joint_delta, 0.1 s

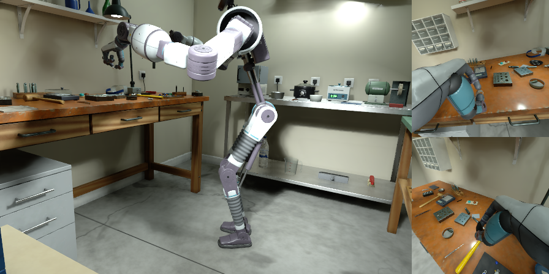R joints 49 73 -13 121 79 -65 53, 636 -333 1177, 5 52 -85, 99 -11 0, 3, tips 22 44 153, 23 79 154, 9 56 79. L joints 51 62 -23 115 71 -54 28, 699 276 1097, 14 -43 -89, -95 20 -25, 5, tips 24 -38 134, 27 -72 135, 9 -56 79. Torso joints 500. Base. Camera 99 1753 1069, 7 -98 -21, -100 -8 4

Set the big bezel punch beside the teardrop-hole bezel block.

R501500500500501499499497t504526490i504475491m500499501 L499501501501499501501495t501492497i501506497m500500501 B498508451
